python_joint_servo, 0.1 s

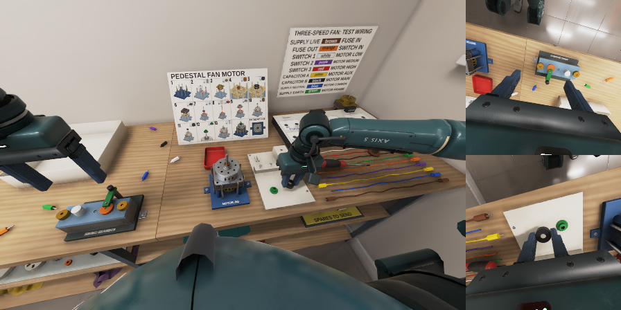R joints 88 63 -98 124 -97 82 -118, 367 -244 57, 0 0 -100, 0 100 0, 29. L joints 108 68 -84 127 109 -103 62, 333 260 232, 1 -1 -100, -1 100 -1, 88. Torso joints 383. Base. Head -10 45. Camera 109 -14 473, 70 -12 -71, -17 -99 0
right.servo_j([1.527, 1.097, -1.711, 2.169, -1.695, 1.436, -2.055])
right.gripper.move(0.029)
left.servo_j([1.890, 1.183, -1.472, 2.213, 1.910, -1.799, 1.083])
left.gripper.move(0.088)
torso.move(0.383)
base.move(0.000, 0.000, 0.000)
head.move(-0.166, 0.785)

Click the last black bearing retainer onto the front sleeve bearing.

right.servo_j([1.588, 0.973, -1.659, 2.145, -1.608, 1.507, -1.967])
right.gripper.move(0.000)
left.servo_j([1.886, 1.186, -1.475, 2.216, 1.905, -1.795, 1.083])
torso.move(0.385)
head.move(-0.165, 0.785)
